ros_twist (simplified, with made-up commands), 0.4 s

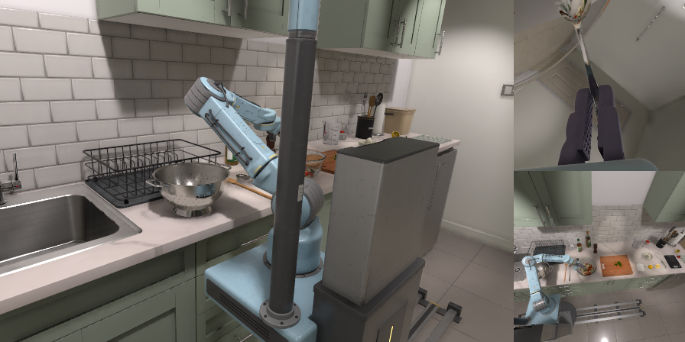R 380 -410 1099, -30 -86 -41, 58 -50 64, 7. Base. Camera -441 653 1351, 68 -67 -29, -69 -72 5

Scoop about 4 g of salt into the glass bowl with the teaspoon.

twist: {linear: {x: 0.005, y: 0.007, z: 0.003}, angular: {x: -0.09, y: 0.06, z: 0.00}}
gripper: {position: 0.000}
cmd_vel: {linear: {x: 0.000, y: 0.000}, angular: {z: 0.000}}
